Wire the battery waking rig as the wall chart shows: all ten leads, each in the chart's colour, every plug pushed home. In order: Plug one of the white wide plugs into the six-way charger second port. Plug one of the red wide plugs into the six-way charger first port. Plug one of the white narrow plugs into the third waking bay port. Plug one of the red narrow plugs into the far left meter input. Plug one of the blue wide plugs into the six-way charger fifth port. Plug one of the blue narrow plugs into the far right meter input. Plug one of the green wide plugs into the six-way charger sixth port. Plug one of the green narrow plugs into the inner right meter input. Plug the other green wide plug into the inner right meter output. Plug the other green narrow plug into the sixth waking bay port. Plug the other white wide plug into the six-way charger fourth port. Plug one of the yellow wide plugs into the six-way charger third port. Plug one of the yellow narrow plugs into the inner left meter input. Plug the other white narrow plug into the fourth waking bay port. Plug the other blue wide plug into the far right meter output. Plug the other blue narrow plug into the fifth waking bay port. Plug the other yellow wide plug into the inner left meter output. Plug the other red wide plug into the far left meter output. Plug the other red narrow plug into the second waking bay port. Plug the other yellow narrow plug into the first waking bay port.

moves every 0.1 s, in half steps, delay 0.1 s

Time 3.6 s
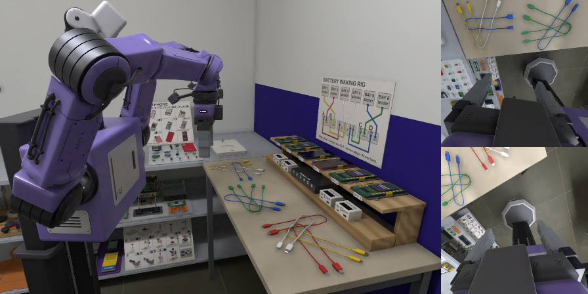C518 R486564437500600500493500400094e446506363 L489566551500600500493500400094e442501482

hold
R500496500 L500496500
R500484500e500484500 L500484500e500484500
R500468500e500466500 L500468500e500466500
R500448500e500450500 L498448499e500450500
R498436499e498442501 L498436499e498444501
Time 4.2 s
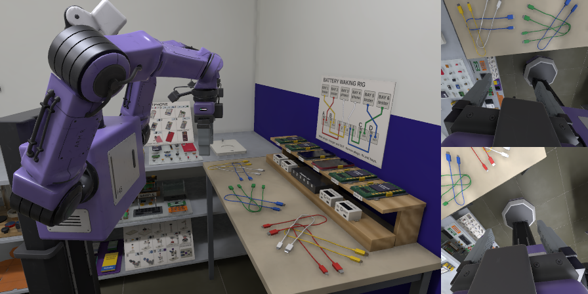C518 R486562437500600500493500400094e446504364 L489564551500600500493500400094e441499482

R498434499e498442501 L498432499e498442501
R500436500e498442501 L500434500e498442501
R500442500e500444500 L500442500e500444500
R500444500e500444500 L502444501e500444500
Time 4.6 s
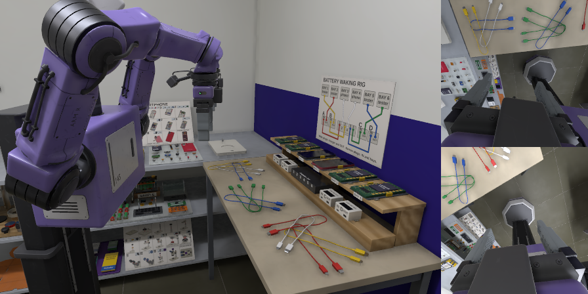C518 R486552437500600500493500400094e445495364 L489553551500600500493500400094e441490482

R500446500e500444500 L500446500e500444500
R500444500e500444500 L500444500e500444500
R500446500e500444500 L500448500e500444500
R500456500e502446499 L500456500e504446499
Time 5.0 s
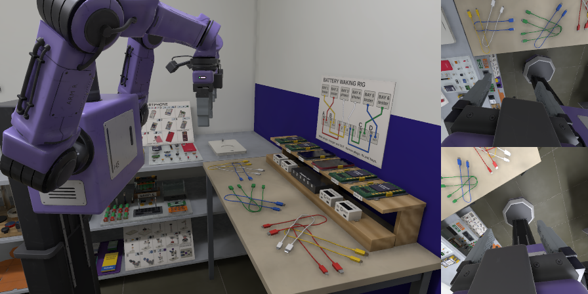C518 R486543437500600500493500400094e445486364 L489544551500600500493500400094e441481482

R500472500e504462499 L500472500e504460499
hold
hold
hold
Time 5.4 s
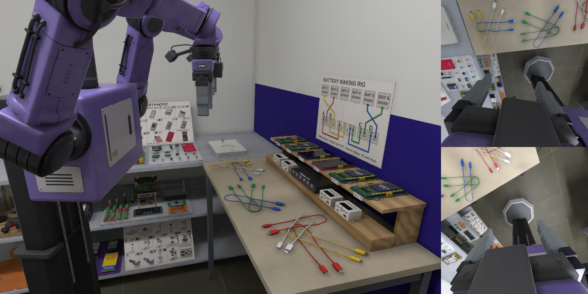C518 R486537437500600500493500400094e446479364 L489539551500600500493500400094e442474482

hold
hold
Le479488515
Le463480529
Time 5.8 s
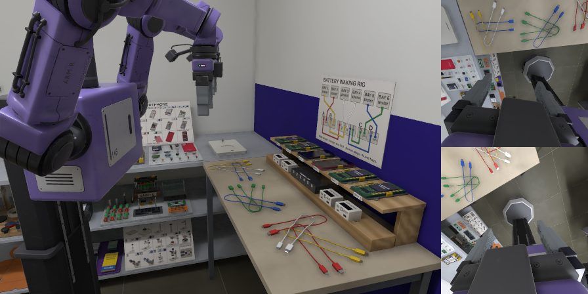C518 R486537437500600500493500400094e446479364 L489539551500600500493500400094e442474482

Le454476541
hold
hold
hold
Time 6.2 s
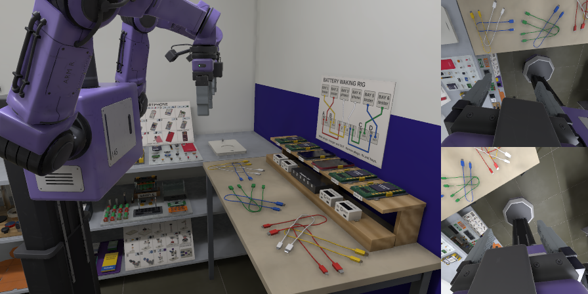C518 R486537437500600500493500400094e446478363 L489539551500600500493500400094e436471487

hold
B501500499
B508500490
B521500474
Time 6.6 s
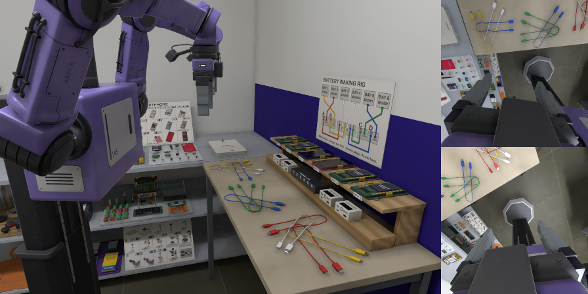C518 R486537437500600500493500400094e446478363 L489538550500600500493500400094e435470487

R505500497 L507500498 B535499456
B543498447
L517502490 B541498449
B530499464
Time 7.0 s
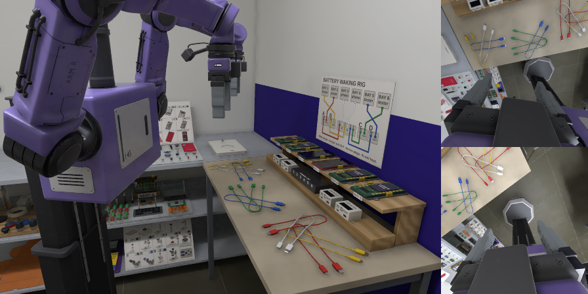C518 R500537424500600500481500402094e450478357 L517539536500600500481500402094e452470482

L489496501 B514500483
R478492511 L477494510
hold
hold
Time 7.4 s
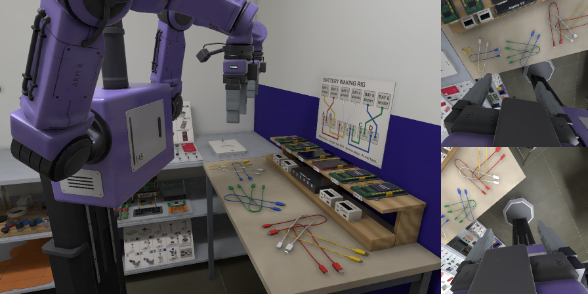C518 R505537418500600500476500403094e452478353 L527538529500600500476500403094e463471477

hold
R515506492
hold
hold
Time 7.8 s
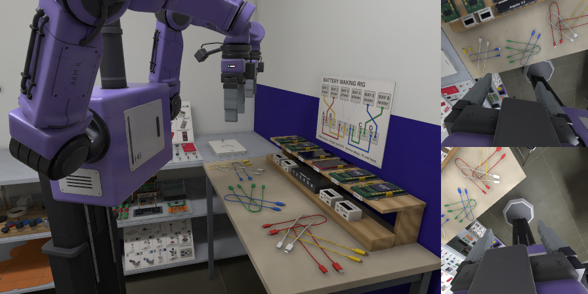C518 R505537418500600500476500403094e452478353 L528539530500600500476500403094e463470477

hold
hold
hold
hold
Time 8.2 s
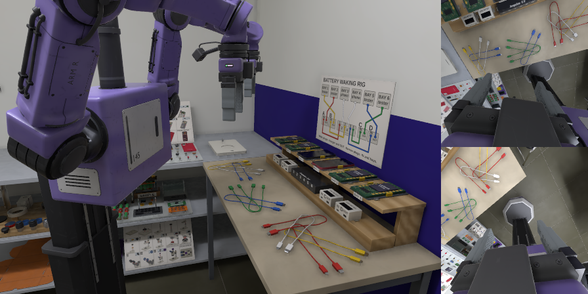C518 R504537419500600500476500403094e452478353 L526538530500600500476500403094e463470477

hold
R486508475500498500500 L502524486499502498460
R471518447500494500500 L503552472499504496460
R454530411500490500500e456518411 L510588449496508491460
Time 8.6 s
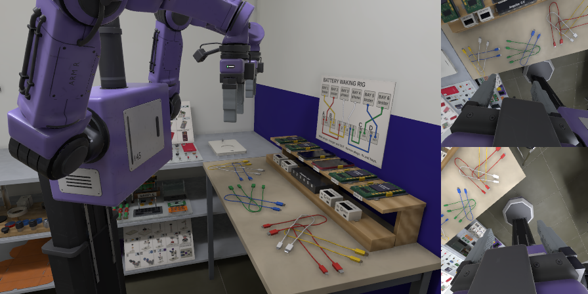C518 R503538417500600500477500403094e452478353 L527540529500600500476500403061e463470477

R445538383500486500500e443530389 L514610433497512487475
R438542369500484500500e434544378 L515624423495516482500
R435544364500480500500e426558376 L515628423494518478500
R433546366499478502500e421572379 L514630427492520477500
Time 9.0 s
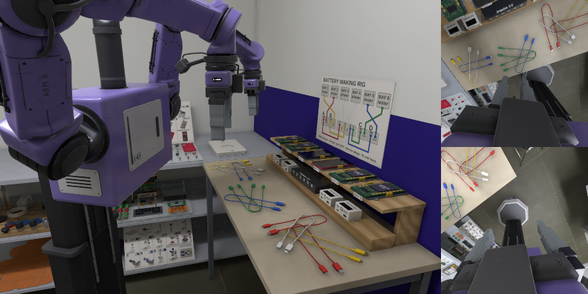C518 R495544399501600501484501401094e443482336 L529558519507600497469500405029e463471474

R432546368498478501500e423598378 L514632427492520477500
R432546368498476501500e419618385 L514632425491520479500
R433546366498476501500e415638394 L514632425491518479500
R433546364498476501500e406652410 L514622427493516481500
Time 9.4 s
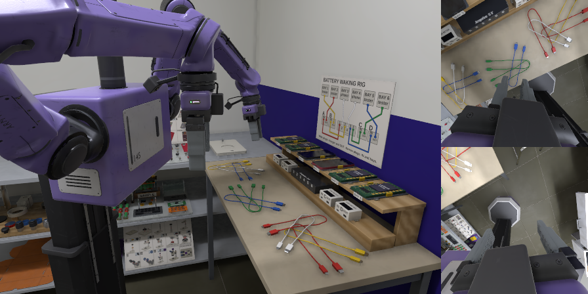C518 R484551377501600501497501400094e431497316 L532580507519598491458499409029e466471477

R433548364498476501500e401666430 L511610437494512484500
R433548366498478501500e399678452 L510590449495508488500
R434546368498480501500 L506568462496506493500
R438544376498482501500 L504542476
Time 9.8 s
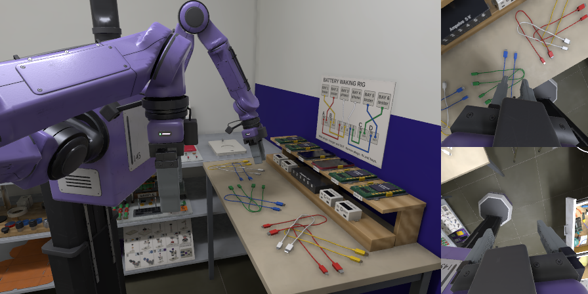C518 R473559355501600501510501401094e415524302 L534597497526596486452500412029e476473490

R444540385498486501500e414634518 L504520486
R455534405498490501500e425590525
R464524426498494501500e435546526
R478514452495496503500e457518515
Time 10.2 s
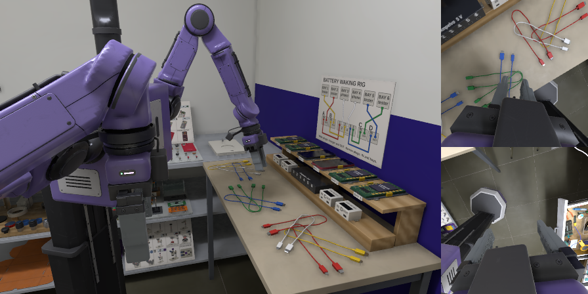C518 R465565338501600502518502402094e400548304 L534601494526595485451500413029e480475495

hold
hold
hold
R501500498500500500500
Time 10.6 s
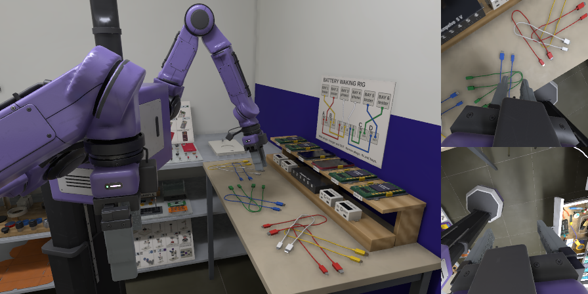C518 R463566333500600500519500402094e394551306 L534601494527595485451500413029e480475496

hold
hold
hold
L501502496500502500500
L508506479498514499500
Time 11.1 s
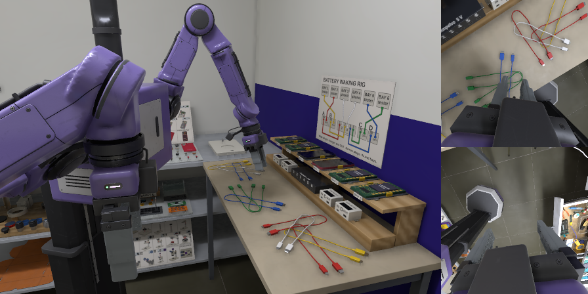C518 R463566333500600500519500402094e394551306 L534601494527595485451500413029e480475496

L518514449497538503500
L527524408494568507500
L530536365489596509500e575546491
L526544329485618510500e590564497
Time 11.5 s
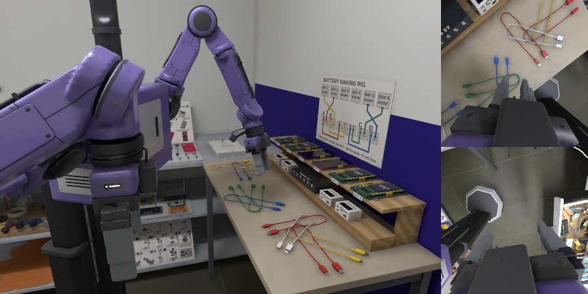C518 R463566333500600500519500402094e394551306 L537603488522595480437498422029e484477495

L516546310481634509500e599580502
L507544307478642506500e603596503
L503538321474642503500e598608504
L506534346474632497500e589616508
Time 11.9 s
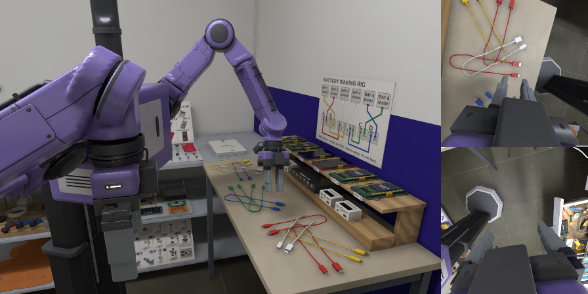C518 R463566333500600500519500402094e394551306 L540610459496593464402489482029e499488494

L518528379477616492500e576616510
L530522413480594488500e561608512
L539518442485572488500e546594513
L536516466489550489500e530572510
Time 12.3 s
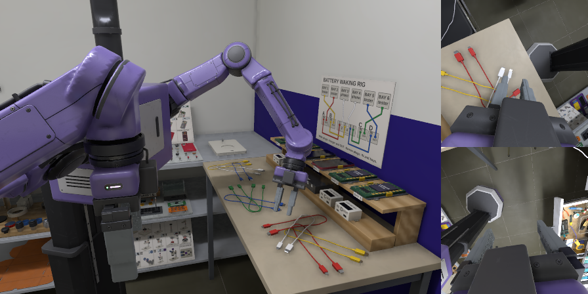C518 R463566333500600500519500402094e394551306 L542615437472589464414492550029e513507494

L528512483494532490500e519548507
L517506492e509526505
Le503510503
hold
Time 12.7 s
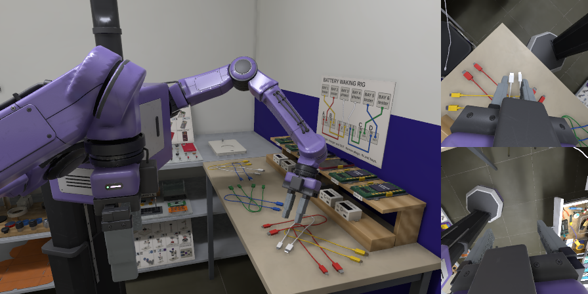C518 R463566333500600500519500402094e394551306 L547617432468589468427499569029e517516496

L500500500498500499500
hold
hold
L501520502508498492497
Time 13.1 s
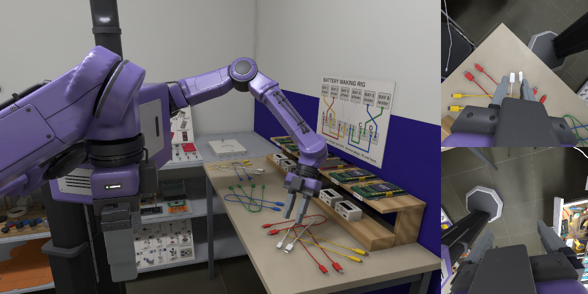C518 R463566333500600500519500402094e394551306 L547618432469589467428500569029e517517496

L503542505517494484500
L503566505530490473500
L505576505538488467500
L503580505536488468500
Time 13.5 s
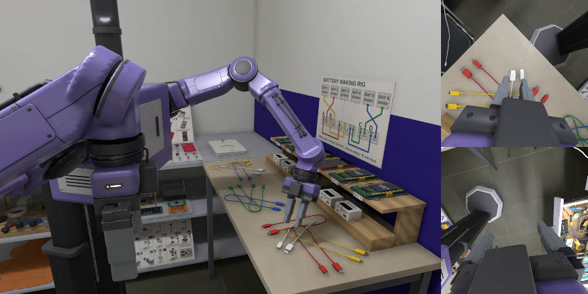C518 R463566333500600500519500402094e394551306 L548623433475593473426500567026e517516491

L505580504528492474500
L503570505517494484500
L503556503
L501534502
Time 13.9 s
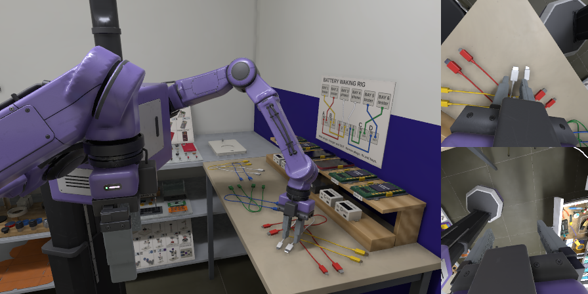C518 R463566333500600500519500402094e394551306 L548636433490599489423500563026e515517477

L500516500501500498474
hold
hold
hold
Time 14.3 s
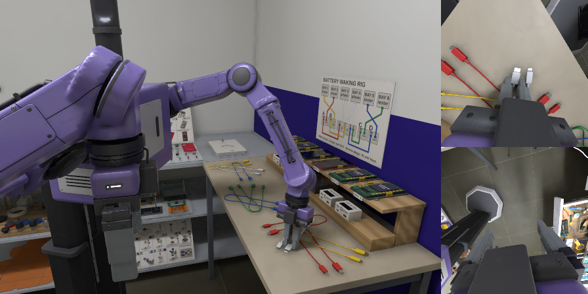C518 R463566333500600500519500402094e394551306 L549640433492599490422500563016e515520475

hold
hold
L503478513
L505454528500496500500
L507428550498480501500
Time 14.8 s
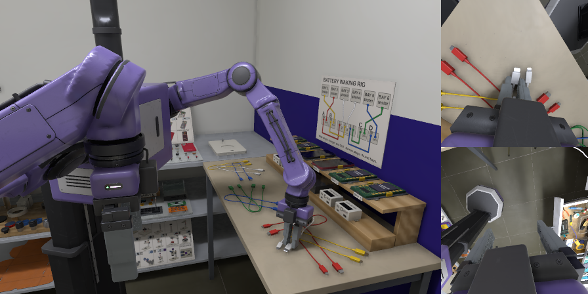C518 R463566333500600500519500402094e394551306 L549639434492599490422500563016e515519475

L509414567495462503500
L510418584493444504500
L514428595492432506500
L514446601490426506500
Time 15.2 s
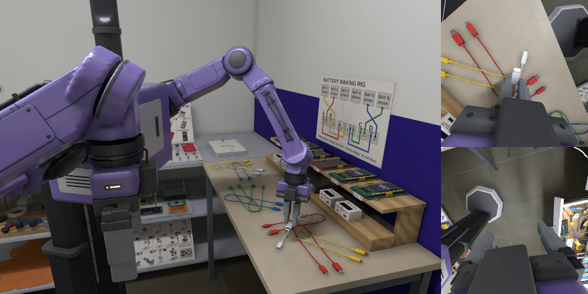C518 R463566333500600500519500402094e394551306 L550626445494599486411501545016e513508484

L516462602490422506500
L514476601489420503500
L514486601489420501500
L515494599488420499500
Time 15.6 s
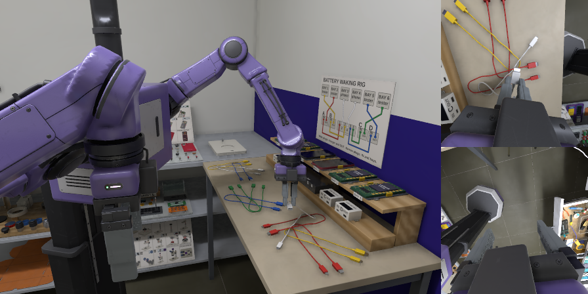C518 R463566333500600500519500402094e394551306 L553619461500598478400500503016e509500497

L515498599488418499500
L513500597488418497500
L514500595491418495500
L514500595491418494500
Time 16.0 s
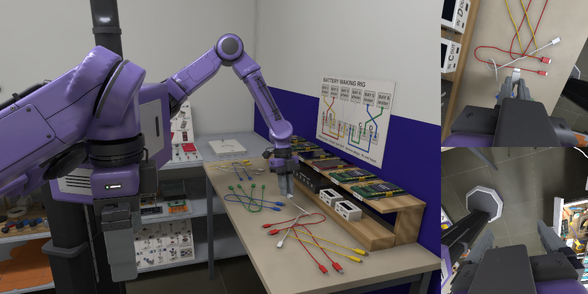C518 R463566333500600500519500402094e394551306 L555619477512596474409500458016e505497508

L514500595491418494500
L513500597492418492500
L515500597494418490500
L515500599494418490500
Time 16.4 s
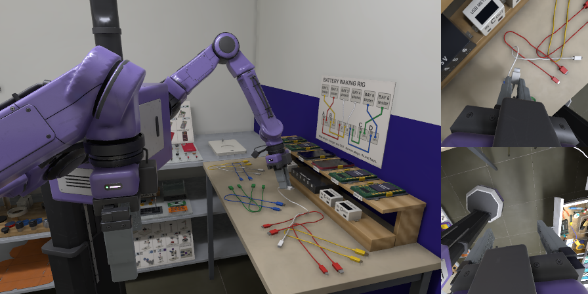C518 R463566333500600500519500402094e394551306 L557619493527594478438500422016e501495515

L516500602496418491500
L517502606497420489500
L520504611499422489500
L526512617501424490500
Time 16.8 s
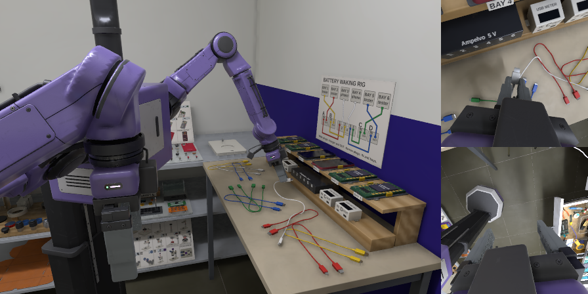C518 R463566333500600500519500402094e394551306 L560619510539592491479500402016e499495518

L535520615501430490500
L545532601502446492500
L553542581502464494500
L550544553501480496500
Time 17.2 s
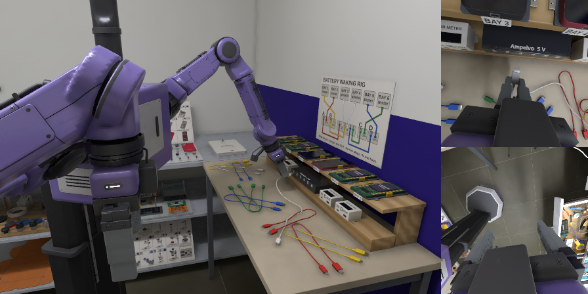C518 R463566333500600500519500402094e394551306 L565623527544590507516500401016e501498519

L542540528
L528526512
hold
L504504499
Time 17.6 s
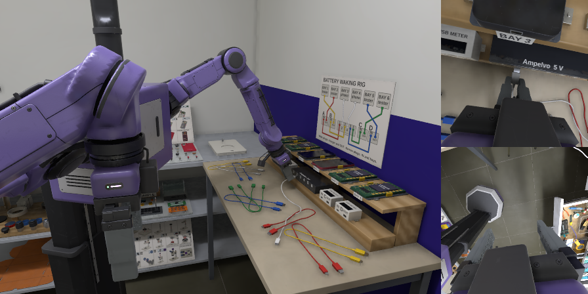C518 R463566333500600500519500402094e394551306 L572629533544589510522500403016e507506519

hold
hold
L508504500
L514506502
L518506503
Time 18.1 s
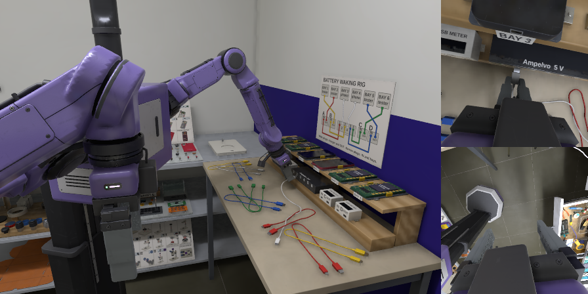C518 R463566333500600500519500402094e394551306 L572629533545589510522500403016e507507520

L524504504
L529504506
L535504507
hold
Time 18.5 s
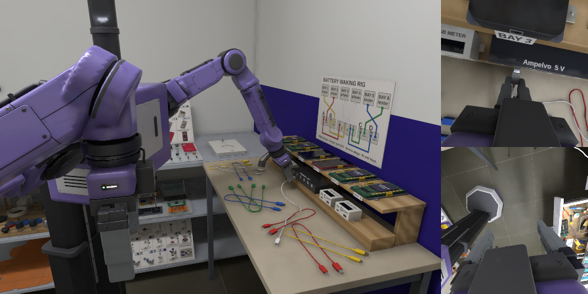C518 R462566333501600500520500402094e394551306 L572629533543590510522500402016e508508519

L531498506
hold
hold
hold
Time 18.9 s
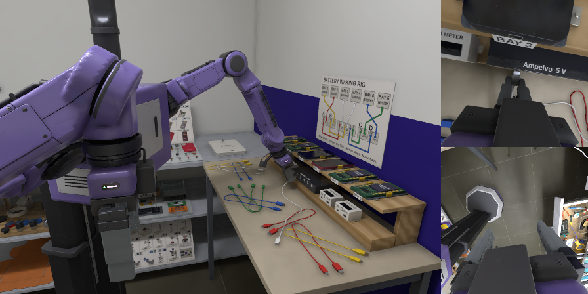C518 R462566333500600500519500402094e394551306 L573630533542590509522500402016e509509518

hold
L512496501
L498498499
L496498499
L497498497
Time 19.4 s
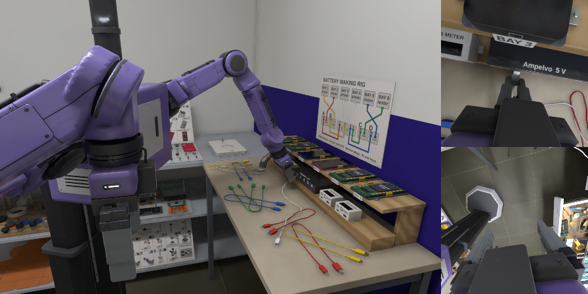C518 R463566333500600500519500402094e394551306 L573630533544589510522500402016e509509518

L501500496
L507500498
R500500500 L514500504
L517500505
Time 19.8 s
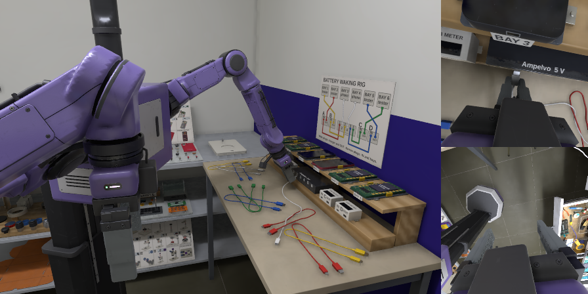C518 R463566333500600500519500402094e394551306 L573630533544589510522500402016e508508519

L523500506
L529500508
L533500509
L535500509
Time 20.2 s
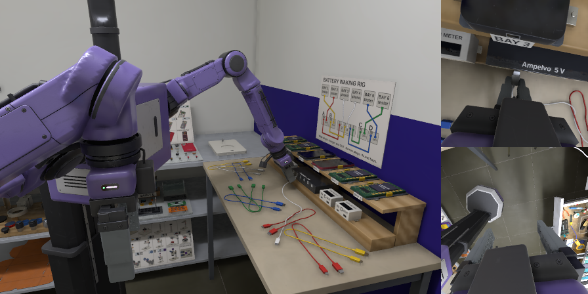C518 R462566333501600500519500402094e394551306 L573630533543590509522500402016e509509518

hold
L532496511
hold
hold
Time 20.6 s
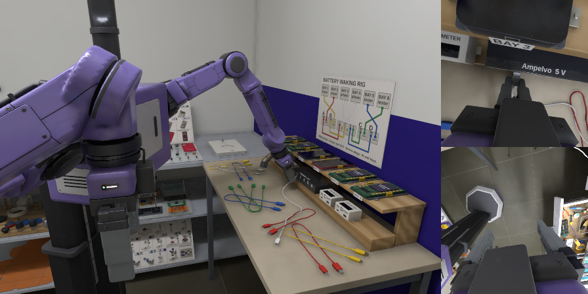C518 R462566333501600500520500402094e394551306 L574631533542590509521500402016e510510517

hold
L513492506
L499490502
L496492499
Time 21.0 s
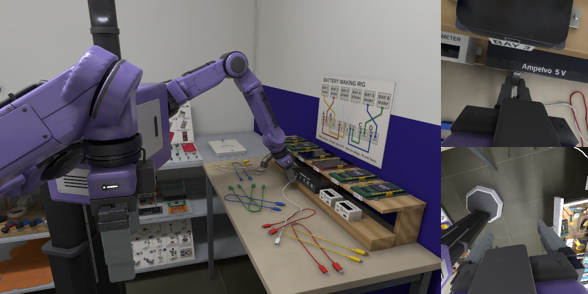C518 R462566333500600500519500402094e394551306 L574631533543590509522500402016e510510517

R502500501
L497498497
L496498499
hold
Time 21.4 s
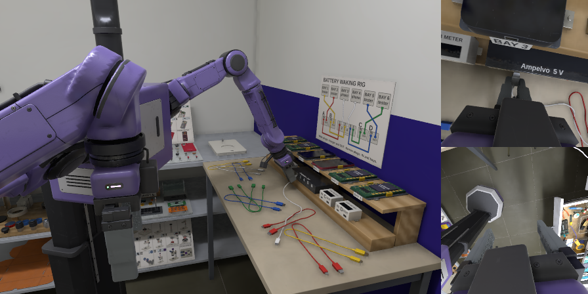C518 R463566333500600500519500402094e394551306 L574630532545589510522500402016e508508519

R501500502
L499500502
hold
R498500499 L500500500
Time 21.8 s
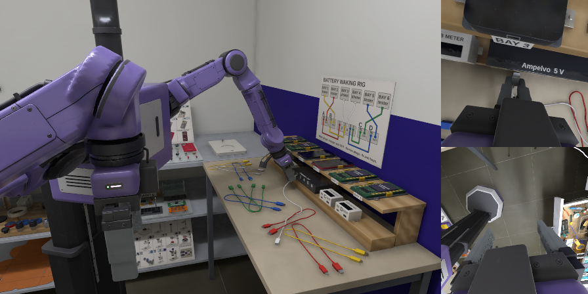C518 R463566333500600500519500402094e394551306 L574630533545589510522500402016e508508519

hold
hold
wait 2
L502500501
L506500502
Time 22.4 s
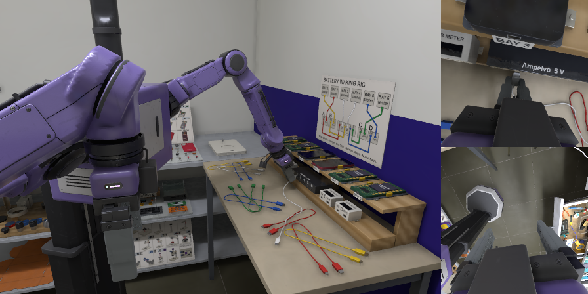C518 R463566333500600500519500402094e394551306 L574630533545589510522500402016e508508519

L508498500
L508498500
L508498500
hold
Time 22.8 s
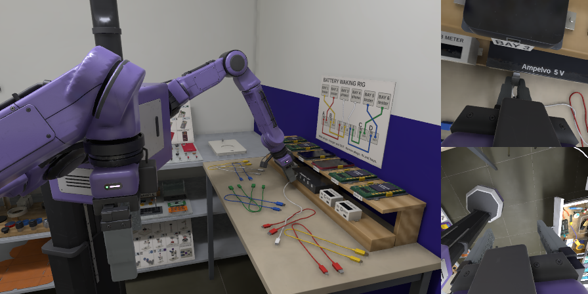C518 R463566333500600500519500402094e394551306 L574630533544589510522500402016e508508519

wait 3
L510500503
L508500502
L508498502
L508496502
hold
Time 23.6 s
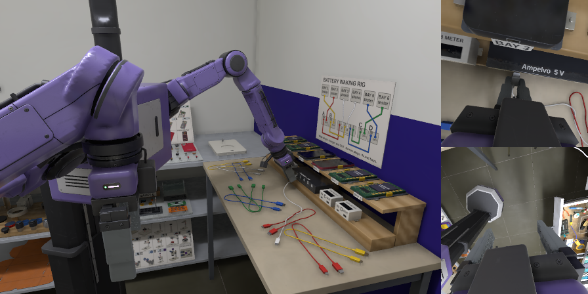C518 R462566333500600500519500402094e394551306 L574630533544589510522500402016e509509518

L508498500
L511498499
L509498498
L509500498
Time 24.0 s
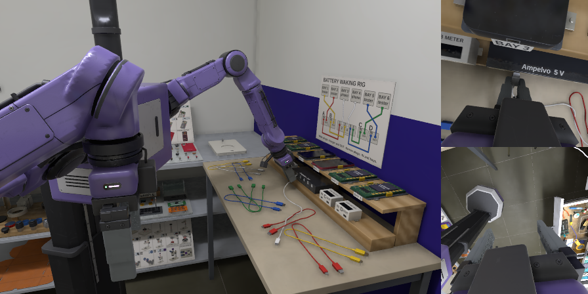C518 R462566333500600500519500402094e394551306 L574630533544589510522500403016e509509518

hold
L508502500
hold
L508502502
L507502504
hold
L509502506
